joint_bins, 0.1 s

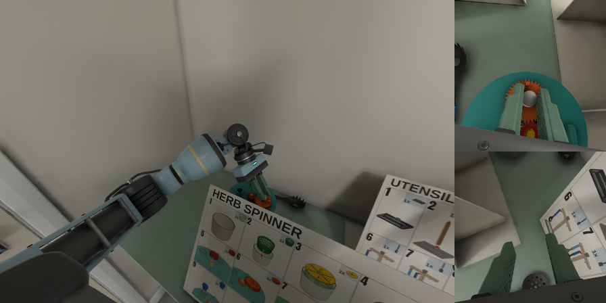R joints 115 86 -84 120 -64 62 -42, 434 -316 210, 22 59 -78, 94 -34 1, 37. L joints 90 17 -48 70 -89 96 -67, 561 48 146, -26 -58 -77, -92 39 1, 17. Torso joints 403. Base. Head 21 34. Camera 198 32 546, 77 30 -56, 36 -93 0

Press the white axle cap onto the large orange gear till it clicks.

128 128 128 128 128 128 128 87 127 128 128 129 128 127 128 0 128 128 128 128 128 128
